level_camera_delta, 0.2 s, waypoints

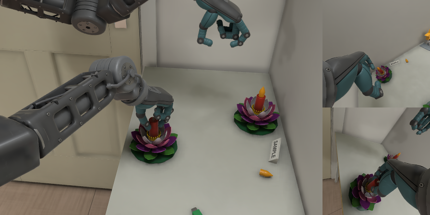R -20 561 613, 0 100 0, 79 0 61, 15, tips 15 31 124, 24 62 125, 5 61 124, -10 42 56. L 143 401 707, -1 100 -6, -99 0 10, 25, tips 16 -19 107, 16 -75 107, 6 -43 74, -10 -40 66. Base. Camera 647, 0 64 77, 100 0 0

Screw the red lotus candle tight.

R499506500500548500485t502521493i498490497m500491496r500499500 L500500501500500500501t500499500i500500500m500500500r500500499
